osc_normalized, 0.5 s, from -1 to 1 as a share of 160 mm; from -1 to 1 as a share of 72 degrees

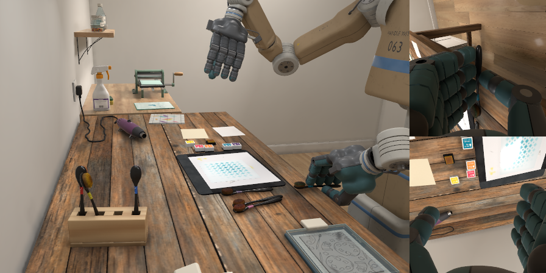R 580 -309 279, 31 15 -94, 8 98 18, 128, tips 0 -78 180, 43 76 183, 14 76 183, -14 76 183, -43 76 183. L 358 72 17, 6 -75 -65, 1 66 -75, 3, tips 0 16 180, 43 -13 184, 14 -13 184, -14 -13 184, -43 -13 184. Camera 904 857 433, -23 -92 -30, -97 23 3

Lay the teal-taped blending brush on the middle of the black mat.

[-0.002, 0.001, 0.001, 0.000, 0.000, 0.000, -0.64, 0.000, 0.000, 0.000, 0.000, 0.000, 0.000, 0.000, 0.000, 0.000, 0.000, 0.000, 0.000, 0.000, 0.000, 0.000, 0.072, -0.042, 0.244, 0.016, 0.001, -0.011, 1.00, 0.000, 0.015, 0.009, 0.000, 0.000, 0.000, 0.000, 0.000, 0.000, 0.000, 0.000, 0.000, 0.000, 0.000, 0.000]
